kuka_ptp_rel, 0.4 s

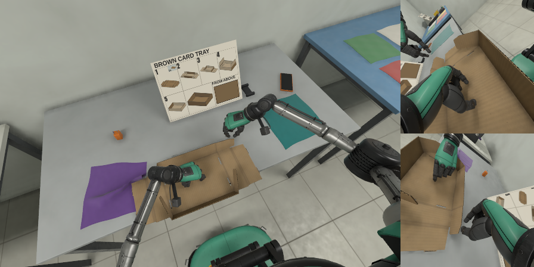R joints 58 38 -60 76 88 -62 -46, 550 -135 894, -1 0 -100, 35 94 0, 3, tips 15 34 125, 16 59 125, 6 44 75, -10 40 66, -21 39 60. L joints 33 34 -45 92 74 -68 -55, 436 83 817, 0 0 -100, -6 100 0, 29, tips 15 -17 124, 15 -77 125, 6 -44 72, -10 -40 64, -21 -39 58. Torso joints 313. Base. Camera 201 111 1601, 49 -15 -86, -34 -94 -4

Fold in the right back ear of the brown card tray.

R: PTP_REL {A1 1.20, A2 -2.31, A3 0.06, A4 -4.12, A5 -0.47, A6 -0.18, A7 -0.88}
R: GRIP(3.1)
L: PTP_REL {A1 0.02, A2 -0.03, A3 -0.02, A4 0.01, A5 -0.05, A6 -0.01, A7 0.05}
L: GRIP(11.9)
L: SET_thumb({thumb_x 0.3, thumb_y 5.6, thumb_z 1.0})
L: SET_index({index_x -0.7, index_y -4.7, index_z 0.5})
L: SET_middle({middle_x 0.0, middle_y -0.1, middle_z -4.0})
L: SET_ring({ring_x 0.0, ring_y 0.0, ring_z -2.4})
L: SET_little({little_x 0.5, little_y 0.0, little_z -2.4})
